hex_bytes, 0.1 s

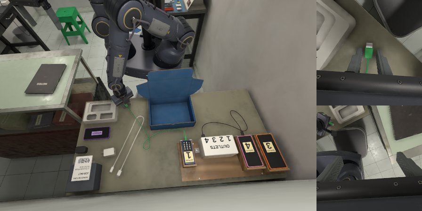R -450 301 547, 0 100 0, -97 0 25, 110. L -220 729 426, 0 100 0, 78 0 63, 28. Base. Camera 742, -3 87 50, 100 4 0

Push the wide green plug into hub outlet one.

8008008008008008000007FD80280D800800800FFF800800800
